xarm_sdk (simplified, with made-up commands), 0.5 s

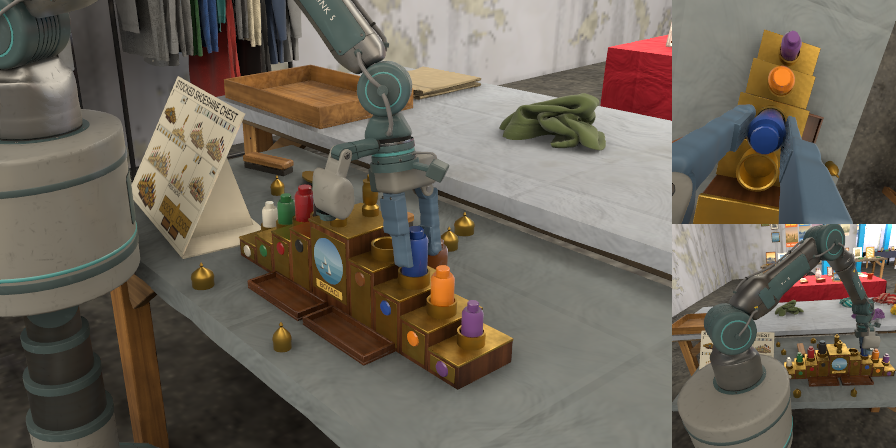R 477 -478 858, 3 -19 -98, -98 -18 1, 37. Base. Camera -51 -1373 1340, 39 84 -38, 90 -43 -3
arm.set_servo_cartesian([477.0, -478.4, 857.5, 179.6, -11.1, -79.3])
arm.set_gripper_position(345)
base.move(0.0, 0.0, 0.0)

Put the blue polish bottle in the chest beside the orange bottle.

arm.set_servo_cartesian([476.2, -477.8, 847.3, 179.7, -11.2, -79.3])
arm.set_gripper_position(459)
